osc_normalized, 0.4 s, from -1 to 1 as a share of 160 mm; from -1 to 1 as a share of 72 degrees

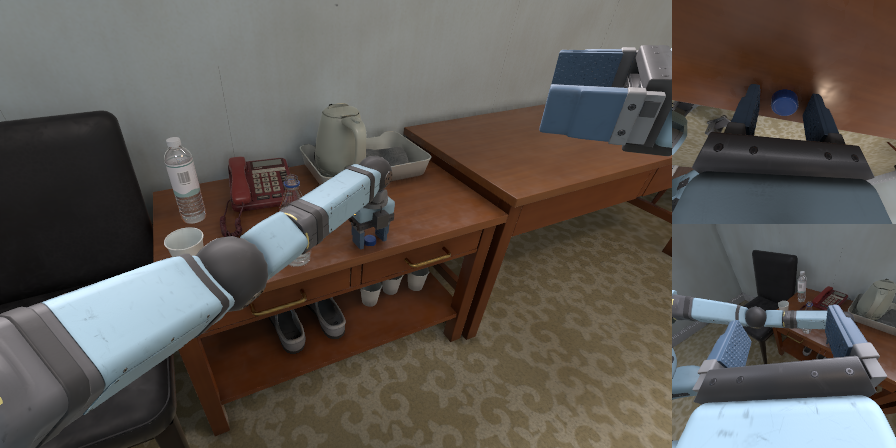R 544 -33 1022, 12 99 -7, 99 -11 9, 94. L 822 219 576, 0 0 -100, 77 -64 0, 55. Camera 149 33 1113, 75 31 -58, 38 -93 0

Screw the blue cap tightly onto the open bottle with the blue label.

[0.000, 0.000, 0.000, 0.000, 0.000, 0.000, -1.00, -0.001, -0.001, -0.002, 0.000, 0.000, 0.000, 0.41]
